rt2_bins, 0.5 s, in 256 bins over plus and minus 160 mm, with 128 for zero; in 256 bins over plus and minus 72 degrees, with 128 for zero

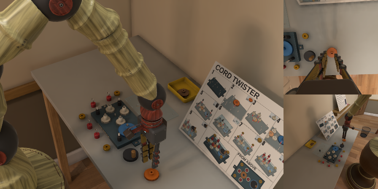R 473 -40 77, 1 1 -100, 5 -100 -1, 26. Base. Camera 41 -740 1034, 38 67 -64, 87 -50 -1

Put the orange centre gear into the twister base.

0 126 124 109 128 128 128 205 128 128 128
